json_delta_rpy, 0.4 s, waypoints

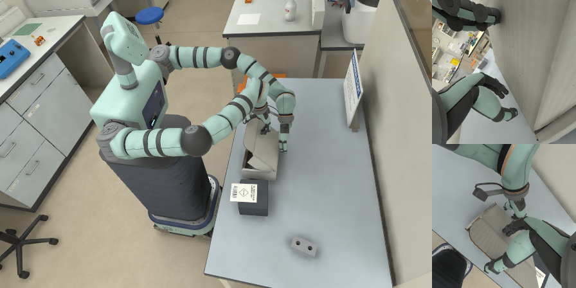R 504 25 984, -56 1 -83, 82 -1 -57, 70, tips 13 -2 104, 18 80 106, 4 81 105. L 625 32 859, 9 0 -100, -4 100 -1, 32, tips 13 -17 104, 18 -61 105, 4 -62 105. Base. Camera 620 -648 1762, -25 57 -78, 96 22 -16

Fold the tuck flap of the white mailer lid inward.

{"right": {"position": {"x": 1.4, "y": 0.2, "z": -0.5}, "rotation": {"roll": -0.1, "pitch": 1.5, "yaw": 0.0}, "thumb": {"thumb_x": -0.1, "thumb_y": 0.2, "thumb_z": 0.0}, "index": {"index_x": 0.0, "index_y": 0.1, "index_z": 0.0}, "middle": {"middle_x": 0.1, "middle_y": -0.1, "middle_z": 0.3}}, "left": {"position": {"x": -8.3, "y": 1.1, "z": 0.1}, "rotation": {"roll": 0.6, "pitch": 0.4, "yaw": 0.0}, "thumb": {"thumb_x": -0.1, "thumb_y": 0.2, "thumb_z": 0.0}, "index": {"index_x": 0.5, "index_y": -0.2, "index_z": -0.5}, "middle": {"middle_x": 0.0, "middle_y": -0.1, "middle_z": 0.0}}, "base": {"forward": -0.1, "left": -0.2, "turn_left": 0.0}}
